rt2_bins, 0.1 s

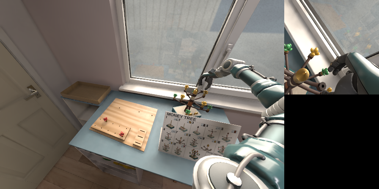R 400 -734 1206, -2 -1 -100, 95 -32 -2, 44, tips 15 17 124, 24 76 125, 6 76 125, -10 40 66, -21 39 59. Base. Head -30 40. Camera 125 -51 1615, 66 -38 -64, -50 -87 0

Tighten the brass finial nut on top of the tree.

0 128 130 132 127 133 140 138 128 128 128 128 128 128 128 128 128 128 128 128 128 128 128 128 128 128 128 128
